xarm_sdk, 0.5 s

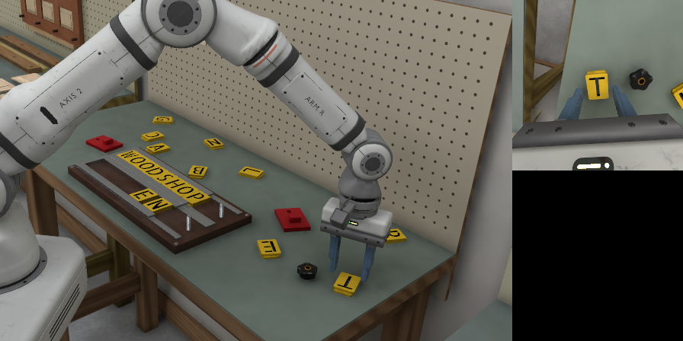R 182 -587 38, 0 0 -100, 33 94 0, 48. Base. Camera -721 -470 651, 90 6 -43, 9 -99 6
arm.set_servo_cartesian([182.0, -587.2, 38.4, 180.0, 0.2, 160.5])
arm.set_gripper_position(369)
base.move(0.0, 0.0, 0.0)

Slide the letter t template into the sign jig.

arm.set_servo_cartesian([182.6, -586.9, 35.5, 180.4, 0.2, 160.5])
base.move(0.3, 0.0, 0.0)
